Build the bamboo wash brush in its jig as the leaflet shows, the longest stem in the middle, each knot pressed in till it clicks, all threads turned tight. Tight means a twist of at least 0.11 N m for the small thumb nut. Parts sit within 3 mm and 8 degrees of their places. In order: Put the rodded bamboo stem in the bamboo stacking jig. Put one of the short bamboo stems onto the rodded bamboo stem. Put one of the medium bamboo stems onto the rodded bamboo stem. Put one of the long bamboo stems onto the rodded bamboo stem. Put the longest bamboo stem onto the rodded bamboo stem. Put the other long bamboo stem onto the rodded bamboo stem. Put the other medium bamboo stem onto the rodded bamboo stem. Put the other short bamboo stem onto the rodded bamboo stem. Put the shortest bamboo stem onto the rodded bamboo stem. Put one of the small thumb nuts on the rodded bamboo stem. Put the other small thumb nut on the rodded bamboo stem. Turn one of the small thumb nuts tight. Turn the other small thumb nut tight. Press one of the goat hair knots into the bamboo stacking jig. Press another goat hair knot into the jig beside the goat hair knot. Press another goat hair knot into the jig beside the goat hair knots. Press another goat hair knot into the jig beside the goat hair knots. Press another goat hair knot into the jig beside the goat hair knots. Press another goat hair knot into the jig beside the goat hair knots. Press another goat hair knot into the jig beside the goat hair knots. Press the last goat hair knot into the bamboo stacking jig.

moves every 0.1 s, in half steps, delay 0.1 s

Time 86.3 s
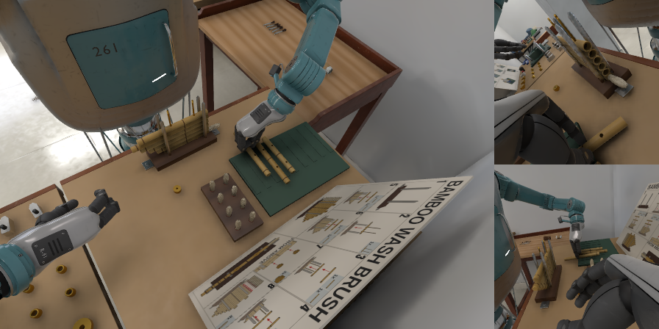C557 R437616299478564573596500530028t515526624i524568626m506568625e363563280 L508642354499600499583501556003t515467624i516441626m506456572e550585433

Lt500503500i500498500
Lt500501500i499497500m500500501
Lm500500502
hold
L500504500i500499500
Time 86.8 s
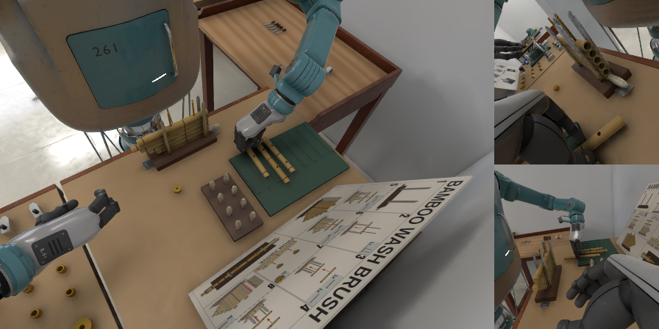C557 R437616299478565573596500530028t515526624i524568626m506568625e363563280 L508642354499600499583501556007t515469624i515438626m507456573e550585433

L500510500m500500501
hold
hold
Lt500497500i500503500
Lt500495500i500505500
Li500505500
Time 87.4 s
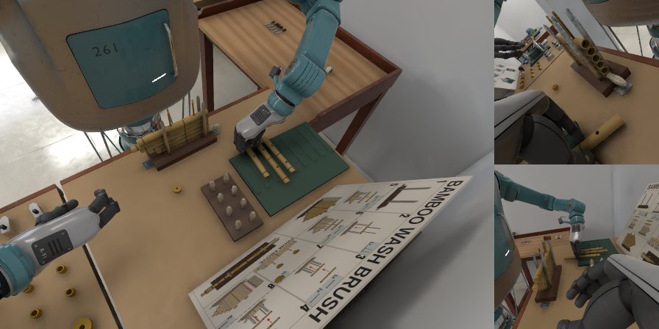C557 R437616299478565573596500530028t515526624i524568626m506568625e363563280 L508643354499600500583501556005t515468624i515439626m507456574e549586433

Lt500499500i500503500
L500504500t501494498i501507498m500500499
Lt501488496i502512495m500500497
L498498501t502483494i503515493
L490470500500506500500i503514494m500500497
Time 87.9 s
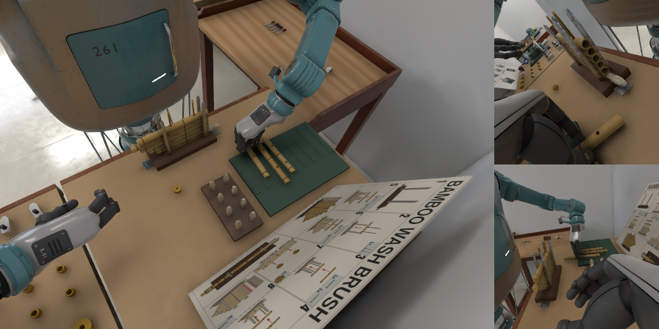C557 R437616299478565573596500530028t515526624i524568626m506568625e363563280 L508643354499600500583501556002t515467624i516443625m507456572e549586433

L482438499498514501500i503515495m500500497
L468418501500532500500i502515495m500500497
L457412502500550500500t502485495m500500497
L445416503500570500500
L436424505502588499500m500500497e496482391
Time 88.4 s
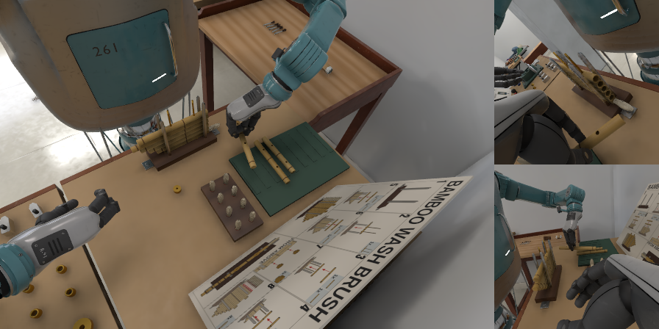C557 R437616299478565573596500530028t515526624i524568626m506568625e363563280 L500625355499600499595502530001t515465624i516442626m507456568e551582422

L434430504502596499500
L435434503502596499500m500500497
L436438505502592499500
L436446505502586499500m500499498
L438466504500568500500
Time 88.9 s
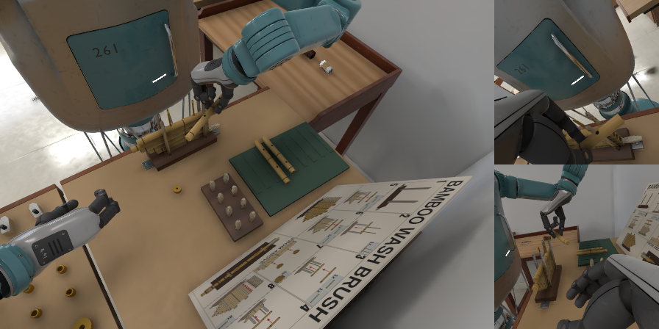C557 R437616299478565573596500530028t515526624i524568626m506568625e363563280 L483607356500600500585500447001t515465624i516442626m507456564e543576389

L441488504500548500500e453488430
L446504505500532500500
L454512505500520500500
L472510503500510500500
L490504500
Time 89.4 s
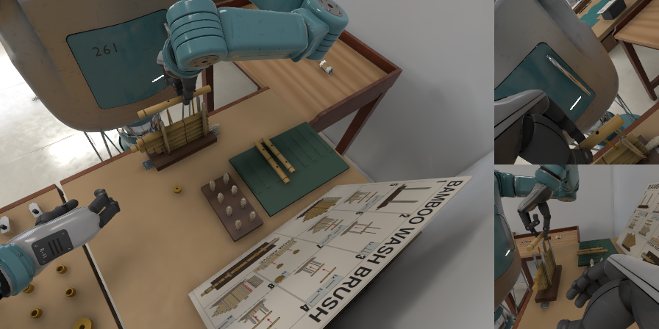C557 R436616299478565573596500530028t515526624i524568626m506568625e363563280 L469606357500600500561500421002t515465624i516442626m507455563e533576376

hold
hold
L502502499504494505500
L504506499505490506500
L504506499506488505500
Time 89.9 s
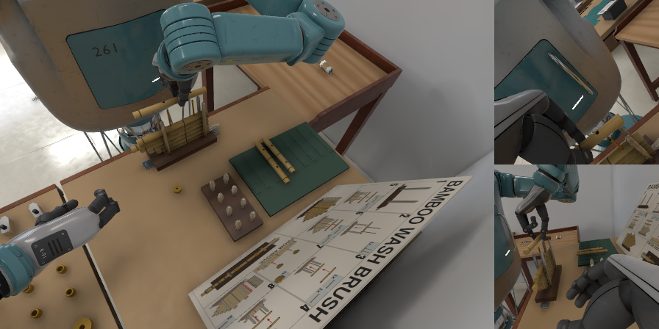C557 R437616299478565573596500530028t515526624i524568626m506568625e363563280 L469607356498600502563503423002t515465624i516442626m507455563e534577377

L504506499506490505500
L502506499
L502508499
L500512500
L500516500
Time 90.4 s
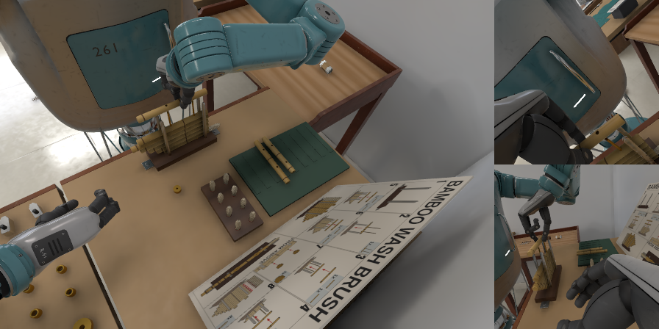C557 R437616299478565573596500530028t515526624i524568626m506568625e363563280 L469609356495600505566507426002t515465624i516442626m507455563e535579379

L500520500
L500524500
L500532500
L500538500
L500538500
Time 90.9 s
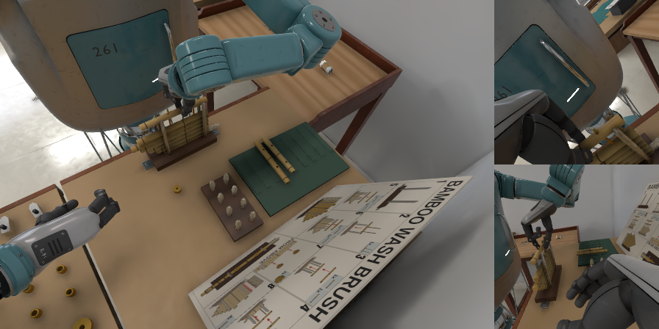C557 R437616299478565573596500530028t515526624i524568626m506568625e363563280 L469616356495600505566507426002t515465624i516442626m507455563e534584380

L500530500
L500516500
hold
hold
L500500500t503489497i502512496
Lt501496499i501504499
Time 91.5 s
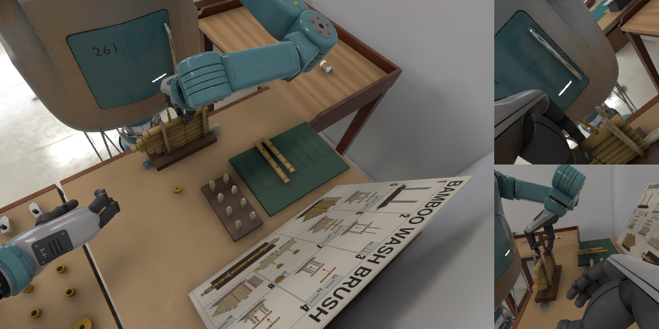C557 R437616299478565573596500530028t515526624i524568626m506568625e363563280 L469621356495600505566507426002t515466624i516442626m507455563e534586381

Lt500501500i500499500
hold
Lt500502500i500498500
Lt500502500i500498500
Lt500506500i499493500m500500502
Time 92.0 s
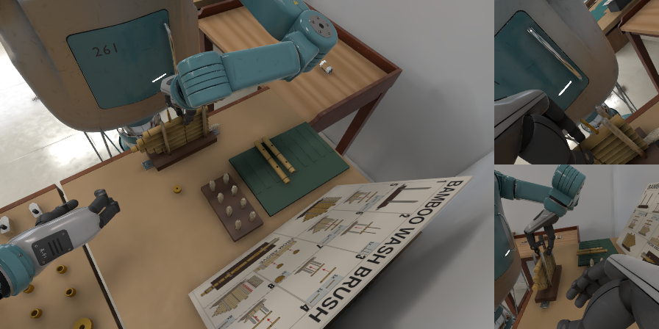C557 R437616299478565573596500530028t515526624i524568626m506568625e363563280 L469621356495600504566507426006t515468624i516439626m507455563e534586381

Lt500505500m500499504
Lt500503500i499496500m500501506
Lm500501504
L500494500t501501500i500499499m500502505
L500468500t500501500
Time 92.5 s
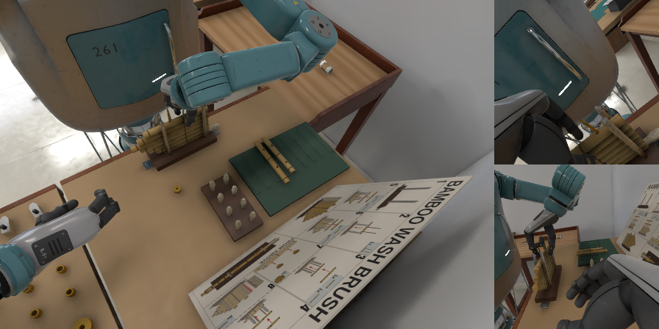C557 R437616299478565573596500530028t515526624i524568626m506568625e363563280 L469620356495600505566507426013t515473624i515433626m507456570e534586381

L504442499500496500500m499501503e510466493
L522438496500478500500m499500502e527462513
L544452492500458497500t500498500i500501500m500499502e544470542
L568480487500434497500t500496500i499503500e557484577
L584506482500420497500t500496500
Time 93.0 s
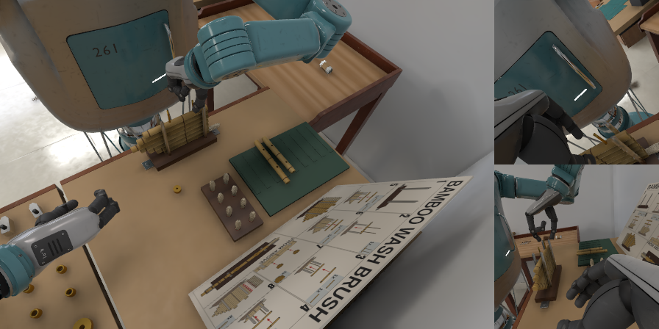C557 R437616299478565573596500530028t515526624i524568626m506568625e363563280 L478608355496600503585505448012t515472624i515433625m506456574e543578389

L591526482500420497500t500496500i500503500
L587534483499426496500i500504500
L580542483499438496500t500499500i500501500
L574546485499446496500t500495499i501505499m500500499
L572552486500452497500t500501500i500499500m499500500
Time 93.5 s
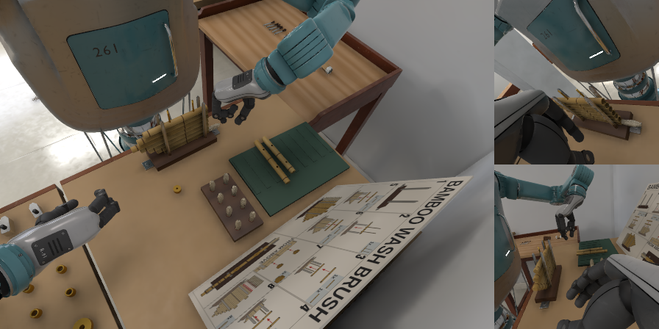C557 R437616299478565573596500530028t515526624i524568626m506568625e363563280 L500617350498600501599502510005t515467624i515438625m507456574e551580414

L570554488499454498500t500496499i500504499m500500499
L569554486498456497500t500502501i500499501m500500501e503502548
L566552486499456496500t500498500i500501500m500501500
L560546488500460497500t501493498i501506498m500500498
L550538490499468498500t500501500i500500501m500500501
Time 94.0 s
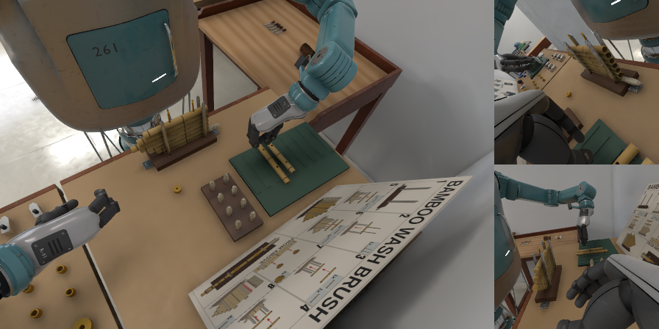C557 R437616299478565573596500530028t515526624i524568626m506568625e363563280 L519631347499600501587500549001t516464624i516441624m506457573e551582426

L531522495499482498500m500500501
Li499497501
hold
hold
L500520500498500501500
L501538502
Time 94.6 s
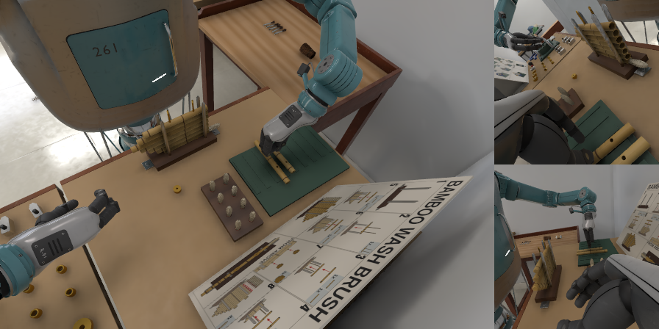C557 R437616299478565573596500530028t515526624i524568626m506568625e363563280 L522635346500600500583500556004t515467624i515439625m506456574e551583428

L500540503
L500530500498500501500
L498516501
hold
L500500500
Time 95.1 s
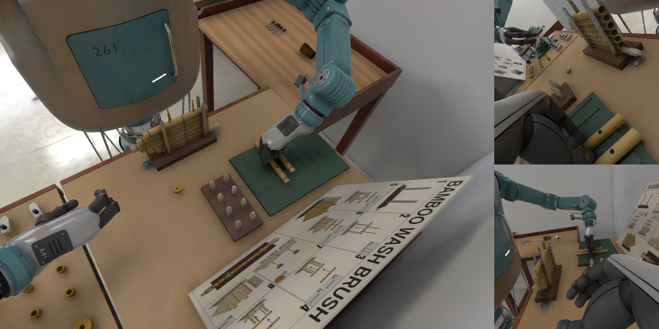C557 R437616299478565573596500530028t515526624i524568626m506568625e363563280 L522642347498600499583502556004t515467624i515439625m506456574e550586428

Lt500498500i500502500
Lt500496500i501504500
Lt500496500i501505500
Lt500499500i500501500
L498500504t500498499i500503499m500500498
L483502525t500495499i500504499m500500497
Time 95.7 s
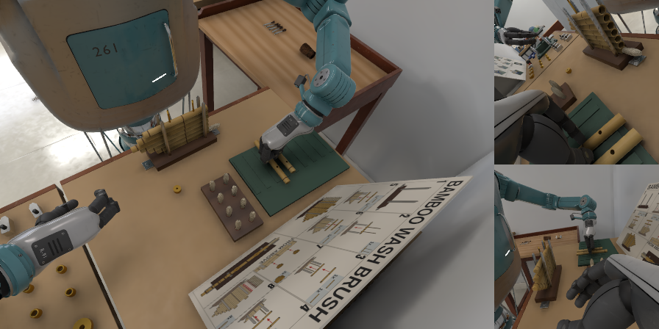C557 R437616299478565573596500530028t515526624i524568626m506568625e363563280 L522642347499600499583502556002t515466624i516441626m506456574e550586428

L469502545m500500497
L463500557m500500497
L467502552t501497499
L479502533t500499500i500501500m500500501
Lt500501500i500499500
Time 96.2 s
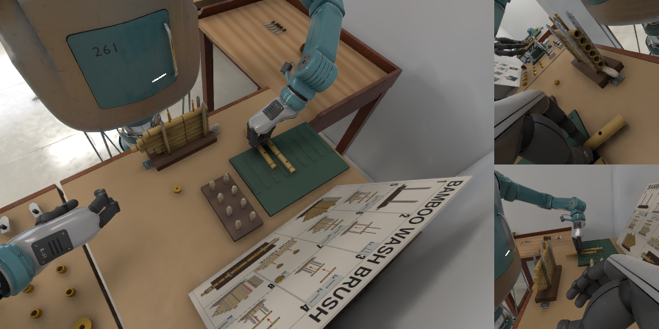C557 R437616299478565573596500530028t515526624i524568626m506568625e363563280 L514642358499600498583502556001t515465624i516442626m506456570e550583439

Lt500502500i500498500
L500502500t500503500i500498500
Lt500503500i499497500
hold
Lm500500501
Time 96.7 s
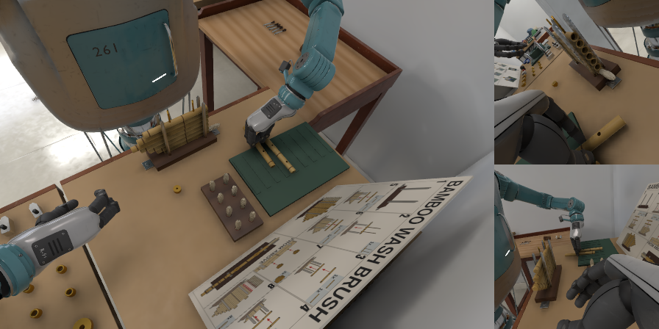C557 R437616299478565573596500530028t515526624i524568626m506568625e363563280 L514642359499600499583502556006t514469625i515438626m506456572e550583439

hold
Lt501500500m500500502
Li500500499
L500506500
L500510500
L500508500
hold
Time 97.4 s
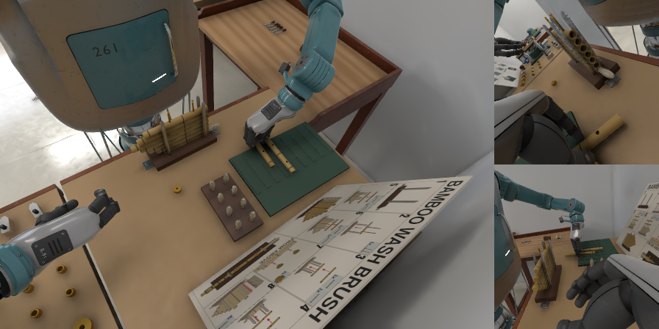C557 R436616299478565573596500530028t515526624i524568626m506568625e363563280 L514643359499600499583502556006t515469624i515438625m507456574e549584439

hold
Lt500495500i501504501
hold
Lt500494500i501505500
Lt500496499i500504499
Lt501491497i501510497m500500498
Lt501485494i502515494m500500497
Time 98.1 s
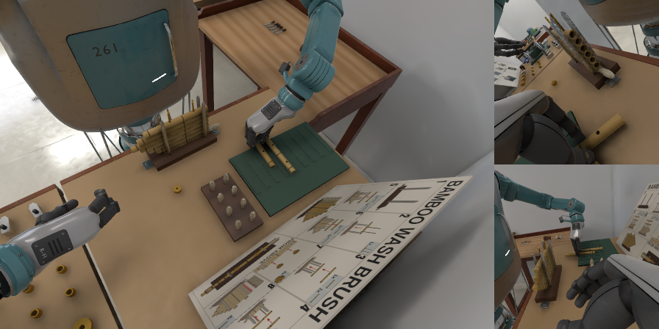C557 R437616299478565573596500530028t515526624i524568626m506568625e363563280 L514643359499600499583502556003t515467625i516441626m507456574e549584439

L496488501500502500500t502483494i503516494m500500497
L488462501500506500500t501482494i503516494m500500497e507482492
L479436498500516500500m500500497
L466422498500530500500m500500497
L453422497501548502500m500500497
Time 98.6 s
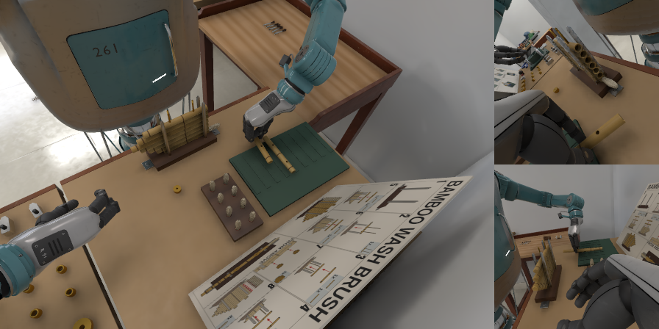C557 R437616299478565573596500530028t515526624i524568626m506568625e363563280 L511634358499600499587501549001t515465624i516442626m507456569e551580435

L442428496501564502500
L435432496500576500500m500500497
L430438497500584500500
L428442496503586500500t502484495m500500497e480488373
L428442496503584500500e469480371
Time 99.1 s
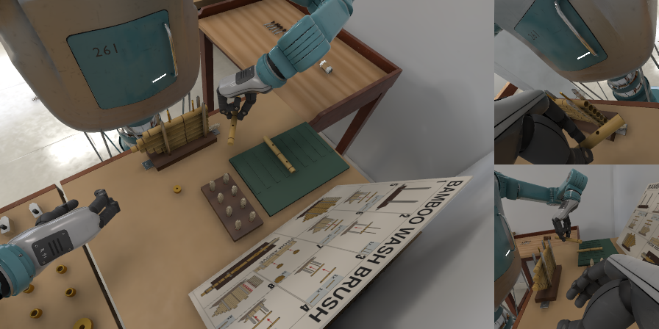C557 R437616299478565573596500530028t515526624i524568626m506568625e363563280 L494615358498600500599501485001t515465624i516442626m507456565e550579408

L432446496500578500500e458480379
L435456496500570500500e452482391
L439474498503558500500e450486410
L444490499503542500500
L452502499500528500500
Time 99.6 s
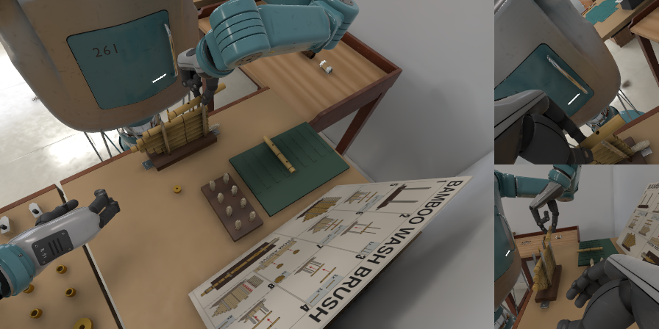C557 R437616299478565573596500530028t515526624i524568626m506568625e363563280 L477604356499600502570502429001t515465624i516442626m507456563e539575382

L456512498498518501500
L467512499498512501500
L484506499
hold
L500500500t503483495m500499499
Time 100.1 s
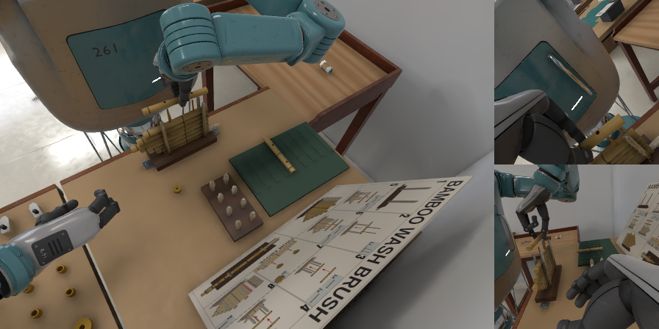C557 R437616299478565573596500530028t515526624i524568626m506568625e363563280 L469606356499600501560501420001t515465624i516442626m507456563e533576376

hold
L500502500501496502500
L503504500505490504500
L503504500506488505500
L503504500505488506500
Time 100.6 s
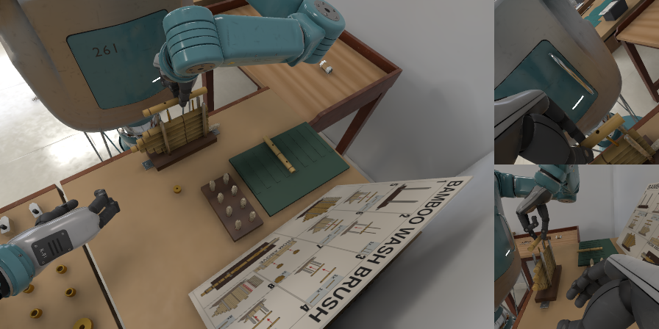C557 R437616299478565573596500530028t515526624i524568626m506568625e363563280 L469607356497600503564504423002t516465625i516442626m507455563e534577378

L500506500504492505500
L500508500501496502500
L500512500
L500514500
L500518500
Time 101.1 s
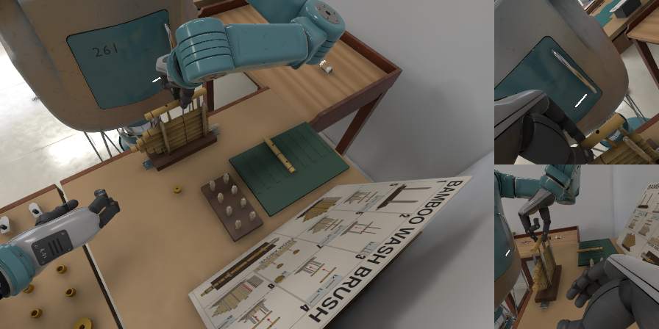C557 R437616299478565573596500530028t515526624i524568626m506568625e363563280 L469609356494600505568507427002t516465625i516442626m507455563e535580379

L500524500
L500530500
L501534502
L501526502
L500514500
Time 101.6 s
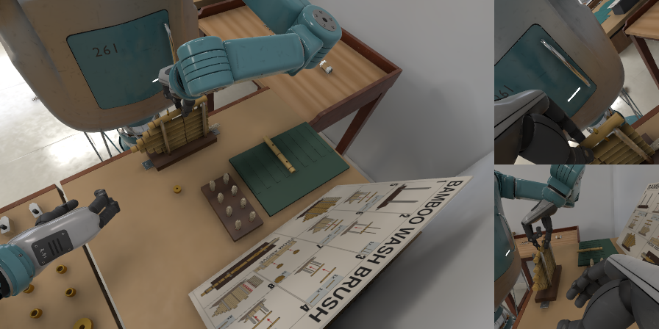C557 R437616299478565573596500530028t515526624i524568626m506568625e363563280 L469616356494600505568508427002t515465625i516442626m507455563e535584381

hold
hold
Lt502487496i501513496
Lt501496499i501504499
Lt500501500i501500500
Lt500501500i500499500
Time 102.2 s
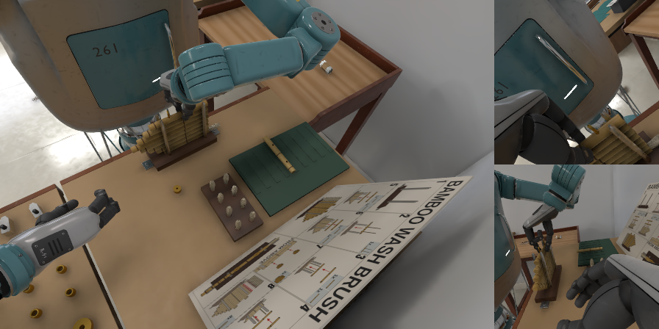C557 R437616299478565573596500530028t515526624i524568626m506568625e363563280 L469617356494600505568507427003t515466625i516441626m507455563e535584381

L500500500t500502500i499498500
Lt500502500
Lt500505499i499495499m500500502
Lt500506499i499494499
Lt500504500m500501507
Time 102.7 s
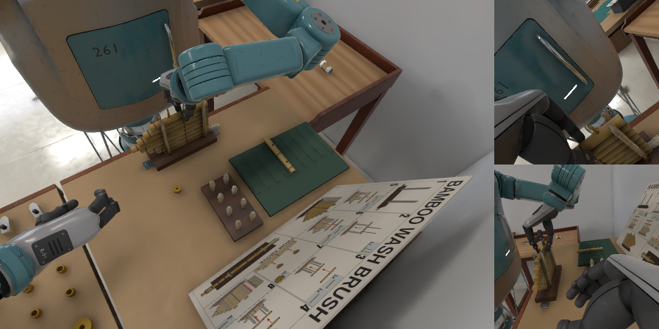C557 R437616299478565573596500530028t515526624i524568626m506568625e363563280 L469617356494600505568507427009t515470625i516437626m507455564e535584381

Li500498500m500503506
L500494500t500501500i500499500m499501506
L500468500m499500505
L507444500500494500500
L539454496500468497500e538468534
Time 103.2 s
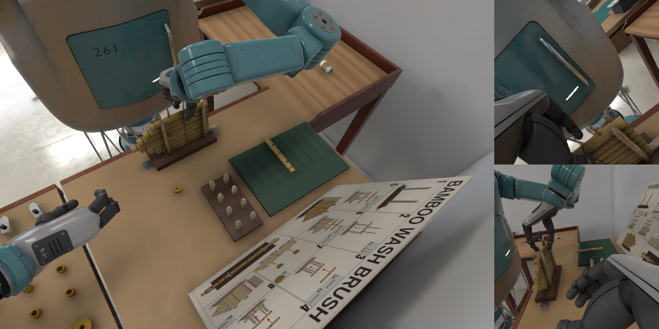C557 R437616299478565573596500530028t515526624i524568626m506568625e363563280 L469612356494600505568507427014t515474624i515433625m506457572e536581380

L571482492500438497500t500497500i500503500m500500501e564478580
L593504491500422497500t500495500i500505500
L600518491499418496500t500495500i500505500
L594526490499426496500t500498499i500503499
L587534490499436496500t501494498i501507498m500500499
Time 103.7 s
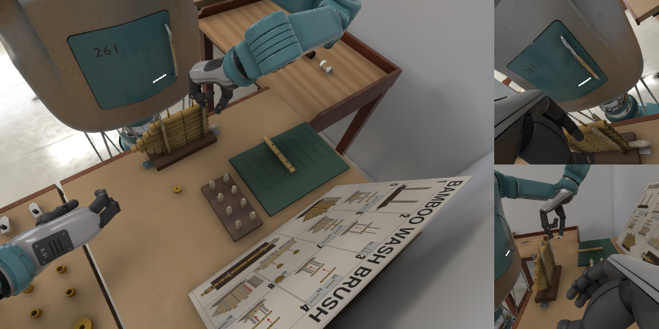C557 R437616299478565573596500530028t515526624i524568626m506568625e363563280 L490611354496600502598504479007t515469624i515437625m506457574e550578407

L580542490500446497500t501500500i500501500m500500501
L577548493500454497500t500496499i500504499m500500499
L572550494500458497500t500493498i501507498m500500497
L571550492499458496500t501490497i502510497
L573550491499458496500m500500497
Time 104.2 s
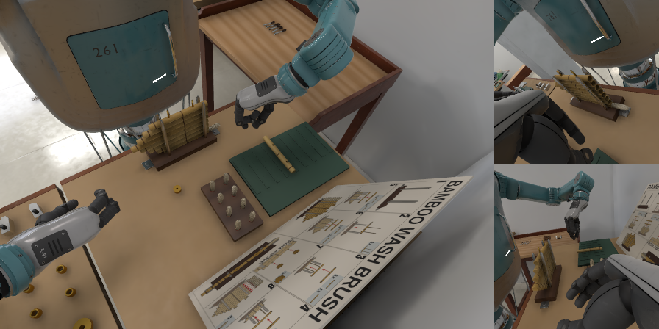C557 R437616299478565573596500530028t515526624i524568626m506568625e363563280 L511623352498600501597502525000t516462622i517445623m506457571e552580425

L571548492499460496500t499507502i498493502m500500503e500498540
L564544495499464498500t499508503i498491503m500500502e499496533
L552536496499470498500m500500502
L530522497499482498500m500499502
hold
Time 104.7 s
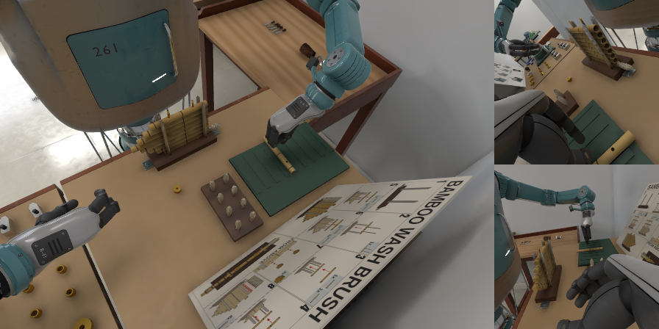C557 R437616299478565573596500530028t515526624i524568626m506568625e363563280 L528634351499600500583500555004t515467624i516440625m506457573e551580432

Lm500500501
hold
L500502500
L500520500
L503538500500500503500
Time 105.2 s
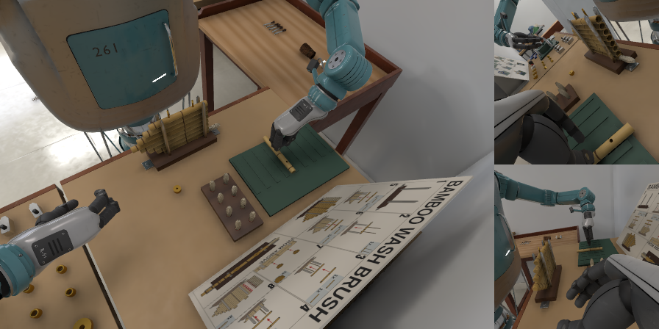C557 R437616299478565573596500530028t515526624i524568626m506568625e363563280 L528636351500600500583500556005t515468624i515439625m506457574e551581432

L503540500
L500530500
L498516501
hold
L500500500
